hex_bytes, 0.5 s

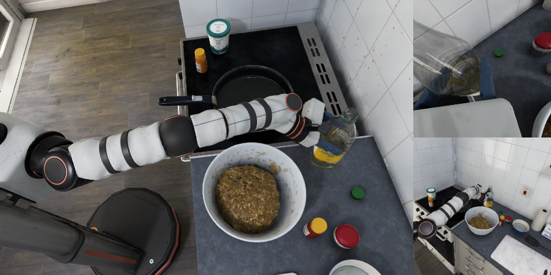R 287 713 320, 84 46 -29, -32 -1 -95, 74. Camera 860, -8 88 46, 100 9 0

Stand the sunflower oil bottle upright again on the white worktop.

7E380480B800800800400
